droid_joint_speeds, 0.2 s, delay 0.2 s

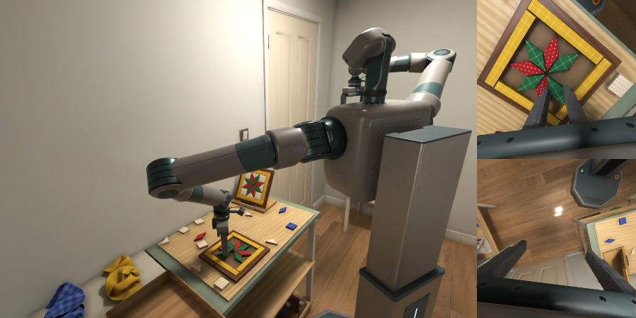R joints -26 122 39 110 120 -88 37, 489 -409 532, 0 0 -100, 0 100 0, 128. L joints 64 78 -110 122 57 -56 125, 351 447 52, 0 0 -100, -94 34 0, 30. Torso joints 841. Base. Camera -470 687 763, 88 -36 -32, -39 -92 -6

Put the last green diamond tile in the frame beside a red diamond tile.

[0.00, 0.00, 0.00, 0.00, 0.00, 0.00, 0.00, 0.00, -0.04, -0.03, -0.01, -0.03, -0.03, 0.04, 0.02, 1.00, 0.000, 0.000, 0.000, 0.00]
